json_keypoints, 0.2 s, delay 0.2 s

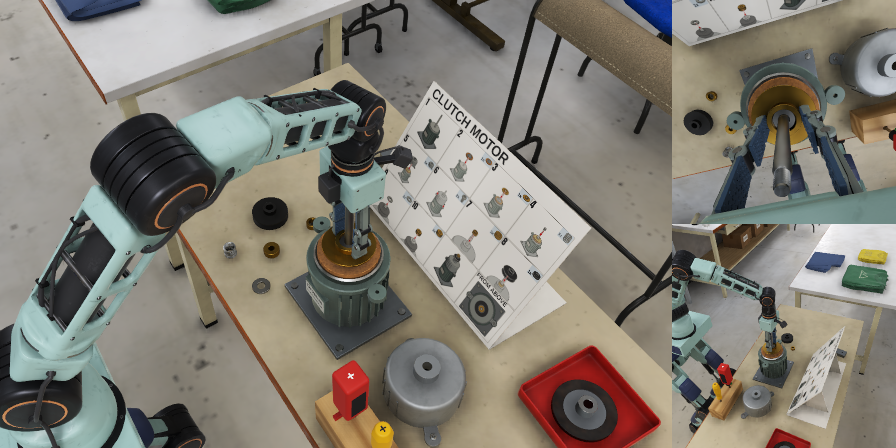R 536 56 212, 0 0 -100, 0 -100 0, 47. Base. Camera 140 -520 1130, 33 52 -79, 84 -54 0
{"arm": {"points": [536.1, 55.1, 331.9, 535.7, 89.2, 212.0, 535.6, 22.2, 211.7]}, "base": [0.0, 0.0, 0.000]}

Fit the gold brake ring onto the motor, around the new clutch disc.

{"arm": {"points": [536.5, 55.6, 320.1, 536.3, 84.4, 200.3, 536.3, 28.2, 200.0]}}
